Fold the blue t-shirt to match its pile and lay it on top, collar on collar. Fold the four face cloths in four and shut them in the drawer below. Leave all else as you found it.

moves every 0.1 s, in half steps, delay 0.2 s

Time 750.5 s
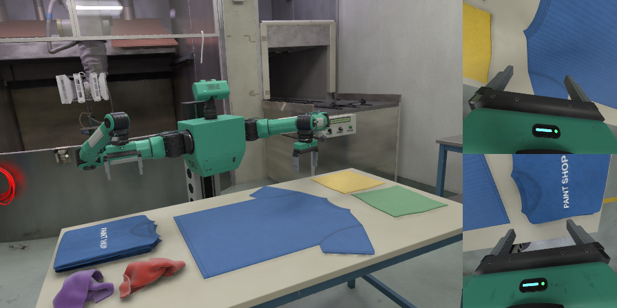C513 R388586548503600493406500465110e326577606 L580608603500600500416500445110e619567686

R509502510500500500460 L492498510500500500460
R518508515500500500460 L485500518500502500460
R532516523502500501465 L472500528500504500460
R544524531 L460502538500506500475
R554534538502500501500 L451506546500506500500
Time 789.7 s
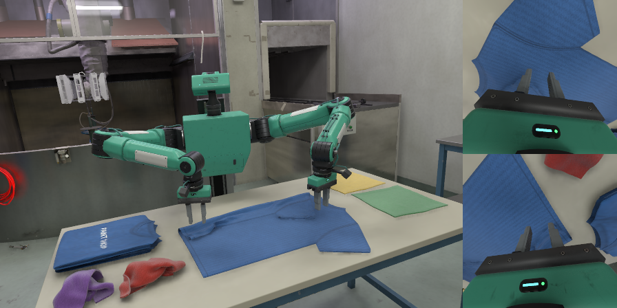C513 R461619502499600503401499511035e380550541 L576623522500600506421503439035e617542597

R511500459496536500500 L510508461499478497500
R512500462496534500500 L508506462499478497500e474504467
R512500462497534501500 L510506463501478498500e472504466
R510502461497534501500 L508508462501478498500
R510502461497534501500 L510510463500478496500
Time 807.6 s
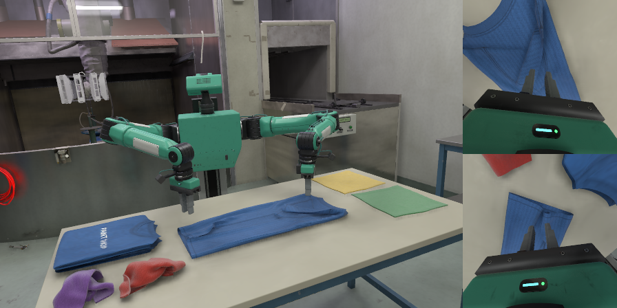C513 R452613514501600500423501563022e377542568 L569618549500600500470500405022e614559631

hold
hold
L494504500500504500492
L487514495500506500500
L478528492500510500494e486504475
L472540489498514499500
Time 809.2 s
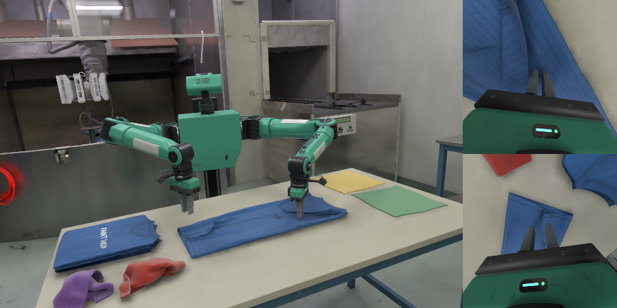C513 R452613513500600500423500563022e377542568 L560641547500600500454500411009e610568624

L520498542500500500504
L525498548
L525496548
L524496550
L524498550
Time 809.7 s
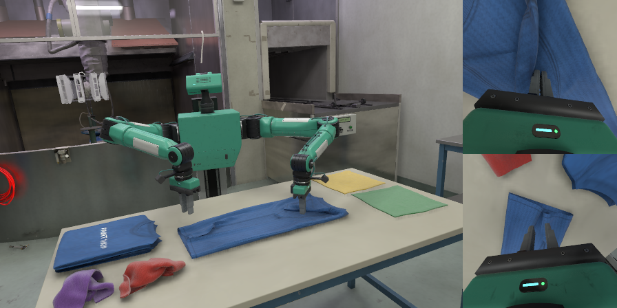C513 R452613513500600500423500563022e377542568 L566641557500600500454500411003e616567635

L526498550
L527498549
L525498548
L524498550
L524496550
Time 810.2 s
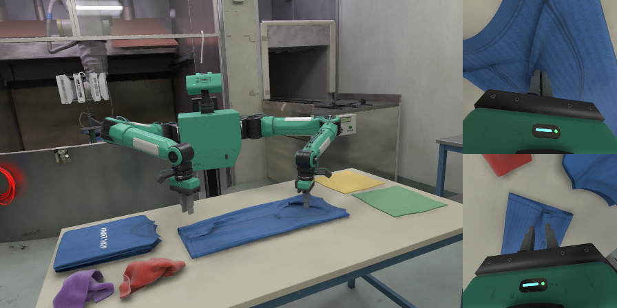C513 R452613513500600500423500563022e377542568 L573641570500600499454500411003e622567649

L522484545
L517470539
L514458531
L509452527
L503450520500506500500
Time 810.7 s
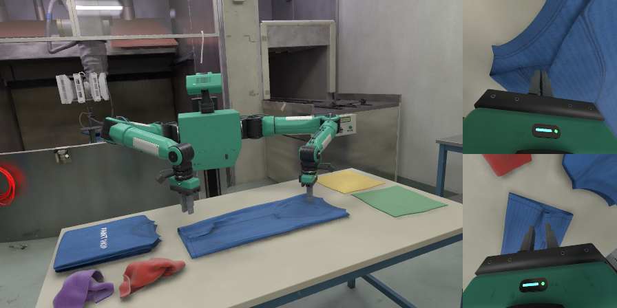C513 R452613513500600500423500563022e377542568 L579637581500600499454500411003e625567662

L496450516502514501500
L492452514502518501500
L491454512500520500500
L490456509500520500500e498484499
L488456508500520500500
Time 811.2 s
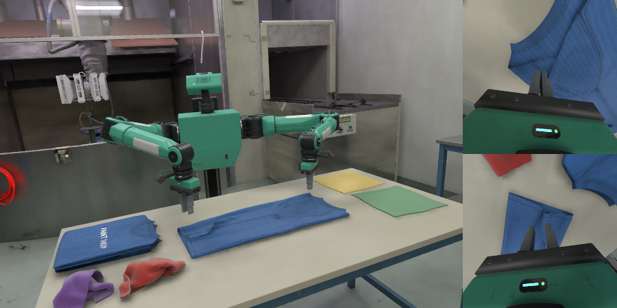C513 R452613513500600500423500563022e377542568 L579625586500600500445500417003e626565667

L490460505500518500500
L490466503501516498500
L491476501501512498500
L492484499500508500500
L494490500
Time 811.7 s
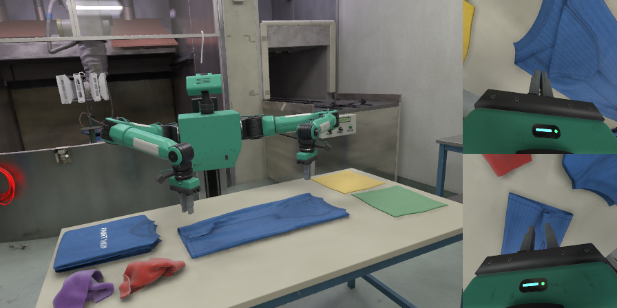C513 R452613513500600500423500563022e377542568 L577615587500600500432500427003e626562666

hold
hold
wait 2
R497498503 B500499501
R494498504500502500500 L498498499 B500498502
R494498504 L499498497500502500500 B501497504
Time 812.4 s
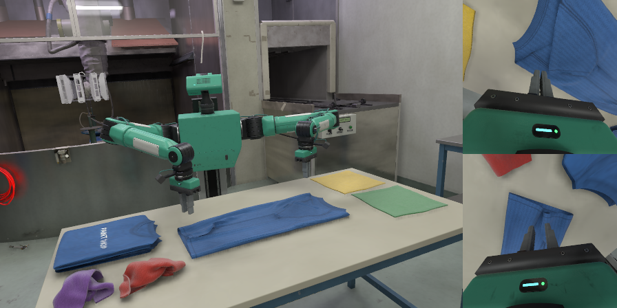C513 R452613513500600500423500563022e377542568 L577613587500600500430500429003e626561666

R493498506500502500500 L499498497 B501496505
R493498506500502500500 L500498496500502500500 B501495506
R491498507500502500500 L498498495500504500500 B502495507
R490498509500504500500 L498496495 B502494508
R490500509500504500500 L498498493500504500500 B502493509
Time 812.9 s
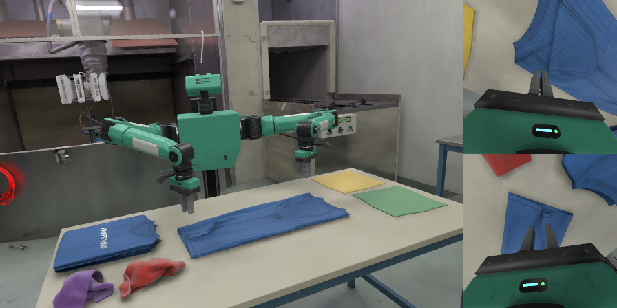C513 R452613514500600500423500563022e376542566 L577613587500600500430500429003e624561667

R488498510500504500500 L498498493500504500500 B502491510
R485498511500504500500 L499498491500504500500 B503491511
R484500513500506500500 L497498490500506500500 B503490512
R486500514500506500500 L498498489500506500500 B503489513
R486498514500506500500 L500498489498506499500 B503489515
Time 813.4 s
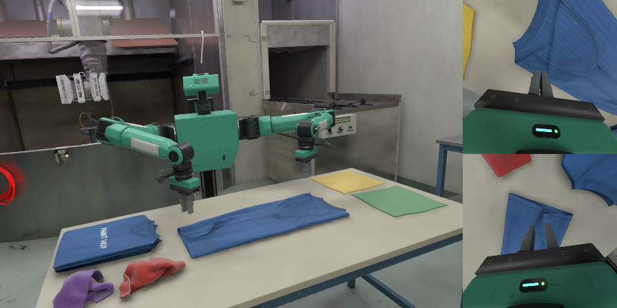C513 R451613514500600500423500564022e373541562 L577613587500600500430500429003e620561669

R484496515500506500500 L500496489499506497500 B503488516
R485496516500506500500 L501498487500506500500 B504487516
R484498515500506500500 L499498485500506500500 B504487516
R480500514500506500500 L497498484500506500500 B504487517
R481500516500506500500 L499498485500508500500 B504486518
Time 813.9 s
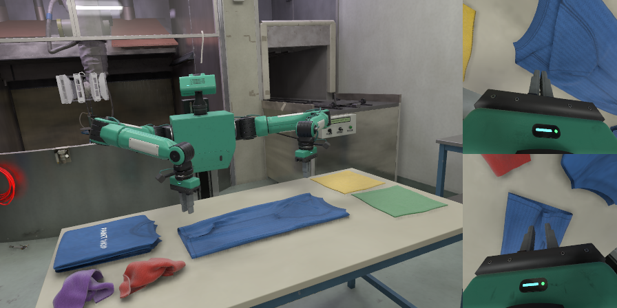C513 R452613514500600500423500564022e369541555 L577613587500600500430500429003e614561672

R482498519500508500500 L499496487500508500500 B504485519
R480498518500508500500 L499498485500508500500 B504484519
R478498517500508500500 L500498483498508499500 B505484520
R478498517500508500500 L498498482498508499500 B505484520
R480498518500508500500 L500498483500508500500 B505484520
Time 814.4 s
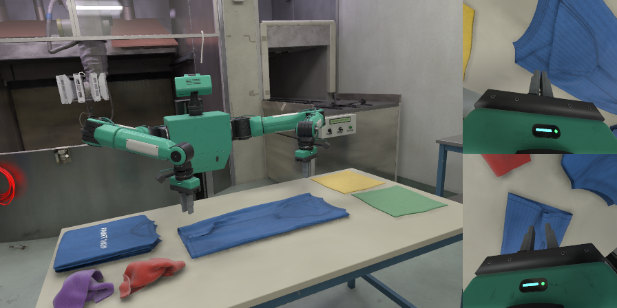C513 R451613514500600500423500563022e366540547 L577613587499600500430500429003e607560675

R482498519500508500500 L500498483501508498500 B505484520
R480498520501508498500 L500496483501508498500 B505484521
R478498519500508500500 L500498483500508500500 B505483521
R478498519500508500500e487492506 L500498483500508500500 B505483521
R480498518500508500500 L498498482500508500500 B505483521
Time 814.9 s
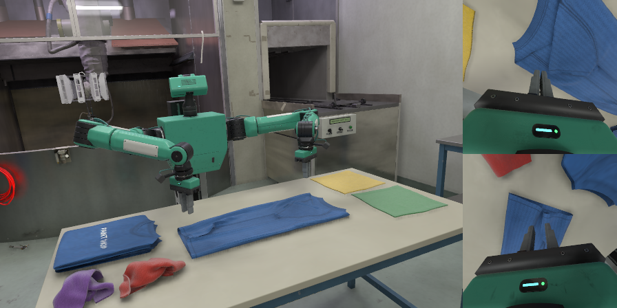C513 R452613514500600500423501563022e363539537 L577613587500600500430500429003e600560677

R480498518500510500500 L500498483498508499500 B504484521
R480500520500508500500 L500498483498508499500e499494480 B504484521
R480498520500508500500 L500498483500508500500e498494476 B505484520
R480498518500508500500 L500498483500508500500e498494476 B505483520
R479500516502508501500 L501500481500508500500 B505484520
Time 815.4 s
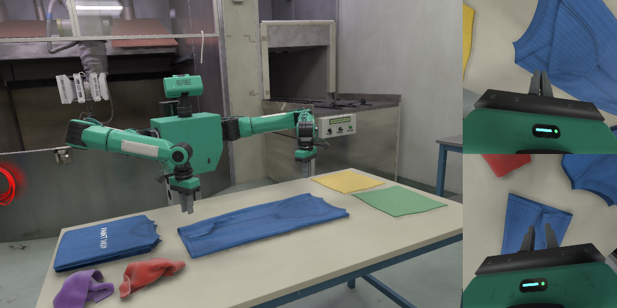C513 R452613514500600499423500563022e361537527 L577613587500600500430500429003e592559679

R479498516500508500500 L500496483500508500500 B505485520
R482498519500508500500 L499498485500508500500 B504485519
R485498518500506500500 L499500487498506499500 B504485518
R481498516500506500500 L499498487498506499500 B504486518
R482498514500508500500 L499496485500506500500 B504486517
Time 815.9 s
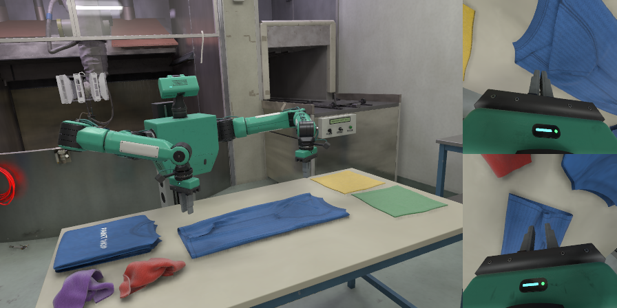C513 R452613514500600500423500563022e360537517 L577614587500600500430500429003e584558680

R485498516500506500500 L501498485500506500500 B504487516
R484498513500506500500 L499498487500508500500 B504488516
R484498513500506500500 L500498489500506500500 B503488515
R486498514500506500500 L502498490500506500500 B503489514
R486498514500506500500 L499498491 B503490513
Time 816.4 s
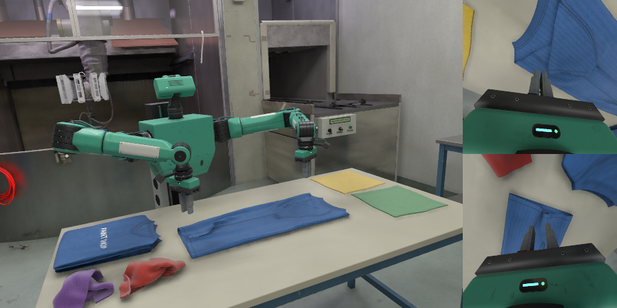C513 R452613513500600500423500563022e360537509 L576613587500600500430500429003e578558680

R489498511500504500500 L499498491500504500500 B503490512
R490498509500504500500 L499498491500504500500 B502491511
R488498508500504500500 L499496491498504499500 B502492510
R490498509 L500498494498504499500 B502493509
R493498508500502500500e499494502 L500498496500504500500 B502494508
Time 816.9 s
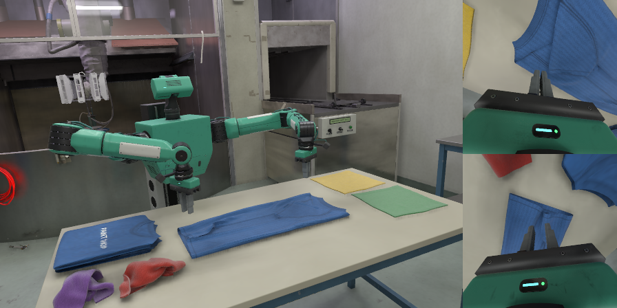C513 R452613513500600500423500563022e361538502 L576613587500600500430500428003e574558681

R493500506500502500500 L500498496 B501495506
R493498506500502500500 L499498497500502500500 B501496505
R493498506500502500500 L497498497 B501497504
R496498505500502500500 B501497503
hold
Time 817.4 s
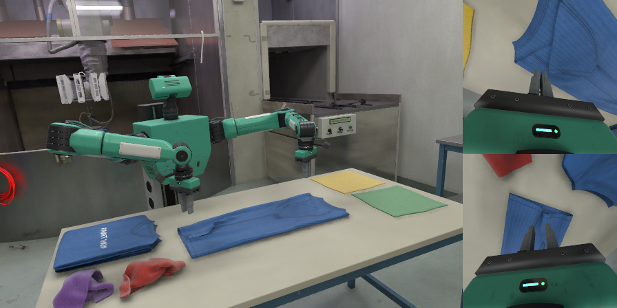C513 R452613513500600500422500563022e362537500 L576613587500600500430500428003e572558680

hold
R497498501 L499498502
hold
hold
hold
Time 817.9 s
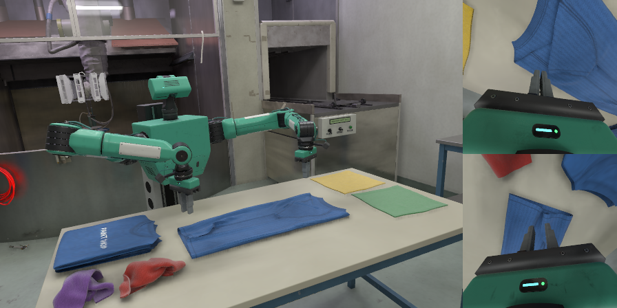C513 R452613513500600500423500563022e362537499 L576613587500600500430500428003e571558680

R499498497500498500520 L486498497498502499540
R500498494500494500500 L471498493498504499540
R504500489501490498500 L450498490499504497537
R506500485501486498500 L432500483497506497500
R505498481501482496500 L414500478495510496500
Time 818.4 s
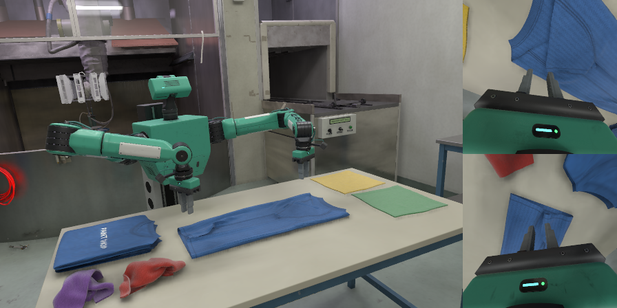C513 R452613512500600500420500560022e362537499 L571613586500600499429500430046e571558679

R507498477501480496500 L405500475493510495500e499492463
R507500477501478496500 L400500471493510495500
R506500479501478498500 L398502470495512496500
R507502481501478498500 L399502468495512496500
R507502481501478496500 L401502469493512495500e494494436
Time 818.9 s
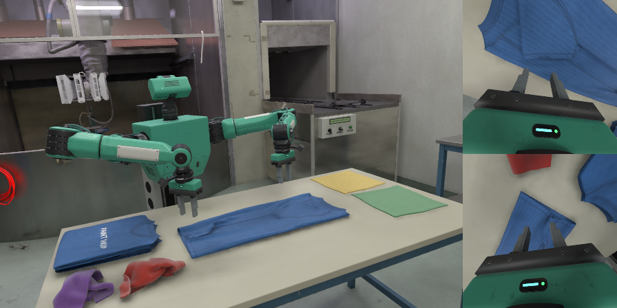C513 R454613506502600502410502544042e362540498 L546614578505600494422500437046e571557670

R506502483501478496500 L401504469493512495500e490488430
R504500482501480496500 L399504466493512495500
R506502485501480498500 L400502464493510495500
R505502487499478497500 L402502465495510496500
R504502489500478496500 L402504465495510496500
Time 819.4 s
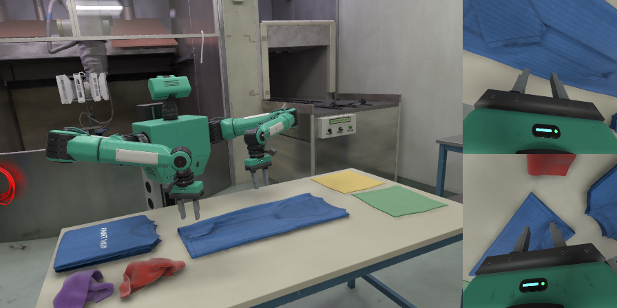C513 R456614501504600504403503525042e362542497 L519615568509599487416501445046e568555650

R502504490501478496500e503504497 L403504463496510494500e463492407
R502504490501478498500 L403504463496510494500e454488401
R503504493501478498500 L403502461498510493500
R504504495501480496500 L406504460498508493500
R502506494501480496500 L406504460497508492500
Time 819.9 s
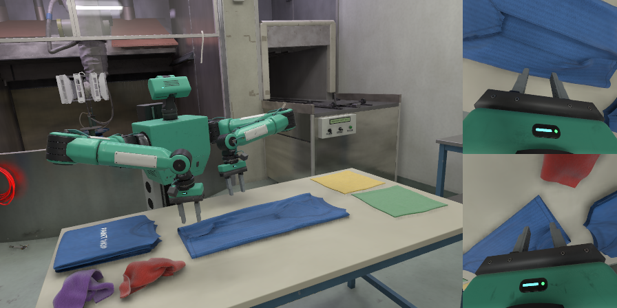C513 R457616497506600505400506504042e362544497 L492617558513598484412504453046e557552624

R501506496501478498500 L406506460496510494500
R500506500501478498500 L406506460498510495500e426496419
R501508503501478496500 L407508458498510493500
R501512503500478496500 L407512456497510492500
R501526503500480496500 L411520458497508492500
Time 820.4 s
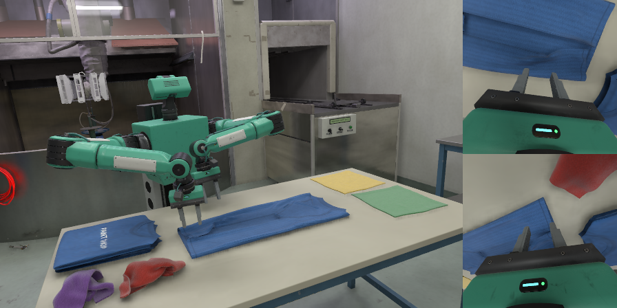C513 R458618496507599508402508484042e362547496 L467619546519596481408510461046e537551600

R500540504500480496500 L417528458498504493500
R499544502500482496500e506518496 L433536462500502496500e425520450
R499540502499486497500 L449540470500502496500
R500526504499492497500 L467534479
R500518504499494497500 L479524488
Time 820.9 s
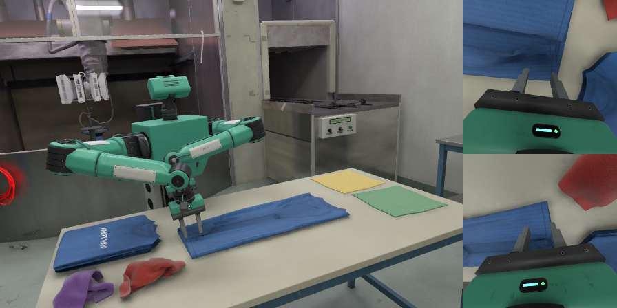C513 R458628496509599509406512467042e362551495 L447628535524595480408516464046e516556585

R501508503 L491510495500500500500
L498502499
hold
hold
hold
hold
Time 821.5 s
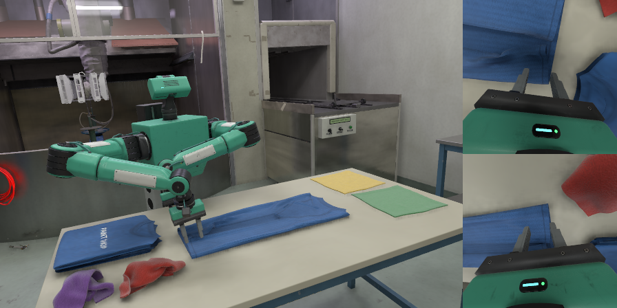C513 R458631496510599509407513465042e362552495 L444631532524595480408516465046e512558583

R501496503 L500496504
R502496505 L502496505
hold
R501498503
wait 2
R499506502 L499506502
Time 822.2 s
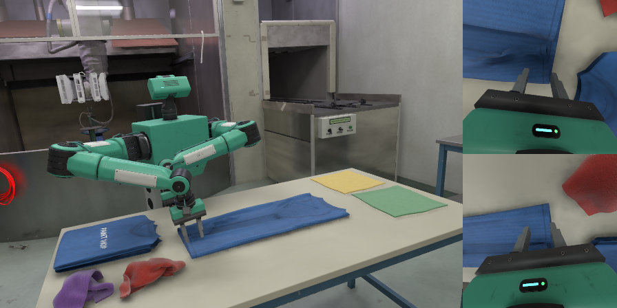C513 R458631496510599509407513465042e362552495 L444631533524595480408516465046e512558583

R499516502 L498516499
R500530500 L496528499
R500540500 L494538498
R500544500 L495542496
R498542499 L495542496
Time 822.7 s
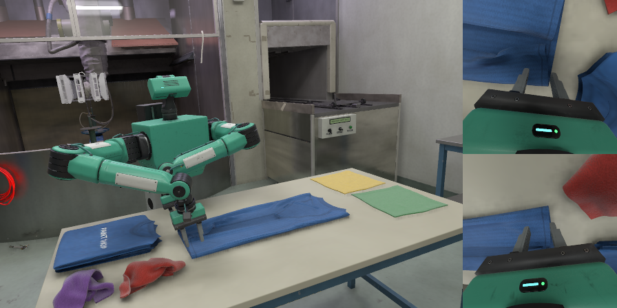C513 R458637496510599509407513465042e363555495 L443637532524595480408516465046e511562582

R498530499 L496532499e493514497
R500520500500500500500e511508498 L499520502
R499510502e511496498 L499510502e497506501
L500510500e499516497
Re503508499 Le497512501
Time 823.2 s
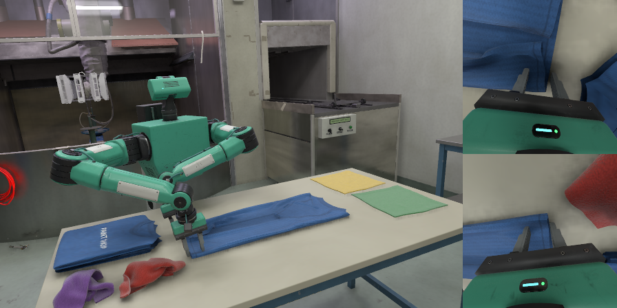C513 R458644495510599509407512464042e365557494 L443643531524595479408516464045e509564581

hold
hold
hold
R499506502502500501497 L500508500501500498497
R499504502 L500506500
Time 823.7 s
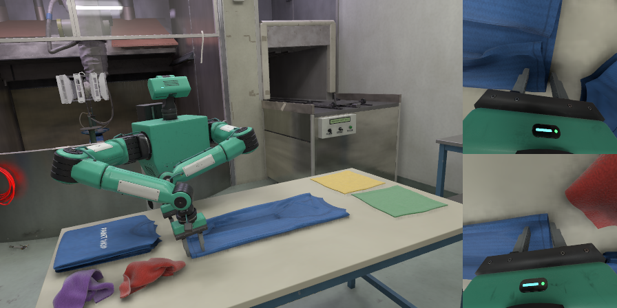C513 R458644495510599508407512464042e365558494 L443643531524595479408515465045e509565581

R499504502501500498497
R499504502501500498500 L503506503501500498497
R499502502500500500497
L504506501501500498497
R501502503500500500497
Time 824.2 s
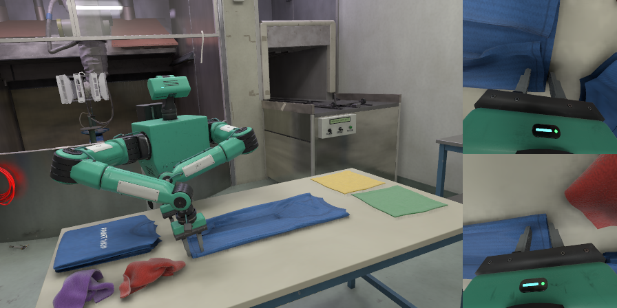C513 R458644495510599509407512465033e365558494 L442643531524595479408515465038e509565581

L504504501501500498497
R499502502502500501497
L504504501501500498497
R499502504500500500497
L503504503501498498497
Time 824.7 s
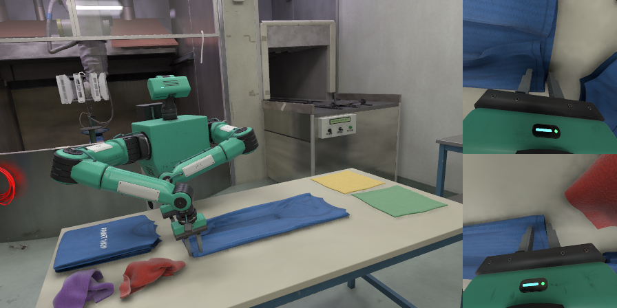C513 R458644495509599509407512465027e365558494 L442644531523595480408515465030e509565581

R499502502500500500497
L503504503498500499497
R499502502500500500497
L504504501501500498497
R499500502500500500497
